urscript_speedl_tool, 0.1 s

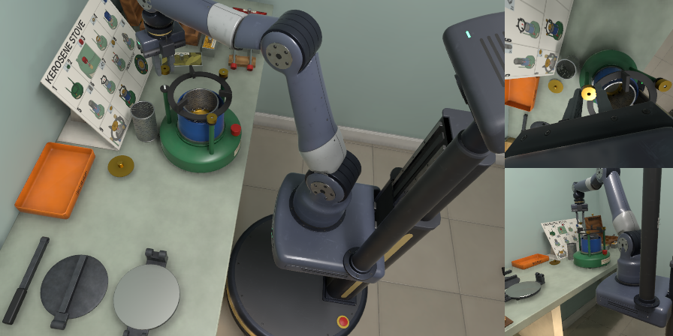R -164 767 795, 0 100 0, 85 0 53, 26. Base. Camera 1035, 8 84 54, 100 -9 0

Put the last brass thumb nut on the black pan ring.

speedl(in_tool([-0.035, -0.042, 0.024, -0.02, 0.01, -0.56]), a=5)
rq_move(204)
set_base([0.000, 0.000, 0.00])
